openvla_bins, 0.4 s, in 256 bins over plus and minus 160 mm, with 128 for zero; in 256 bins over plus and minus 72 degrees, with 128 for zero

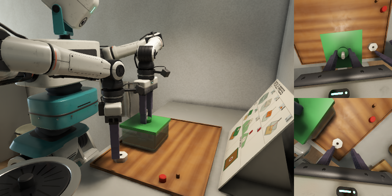R -103 167 625, 0 96 26, 14 26 -95, 68. L -3 84 778, 0 96 26, -41 24 -88, 43. Base. Camera 390, 0 -97 -26

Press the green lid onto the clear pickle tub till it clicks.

128 128 128 128 128 128 135 128 131 129 128 128 128 127 128 128 128
